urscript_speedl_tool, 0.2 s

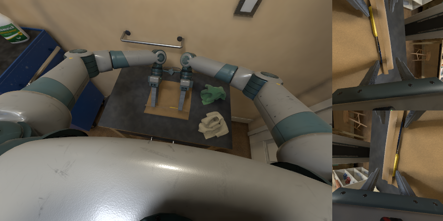R 86 660 327, -11 76 -64, 13 65 75, 56. L -71 661 351, -11 76 -63, -13 -64 -75, 57. Base. Camera 1471, 0 91 41, 100 0 0

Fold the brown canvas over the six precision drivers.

speedl(in_tool([0.000, 0.008, -0.011, -0.46, 0.06, -0.02]), a=5) # right
rq_move(136) # right
speedl(in_tool([0.000, -0.005, -0.011, 0.50, 0.04, 0.01]), a=5) # left
rq_move(134) # left
set_base([0.000, 0.000, 0.00])
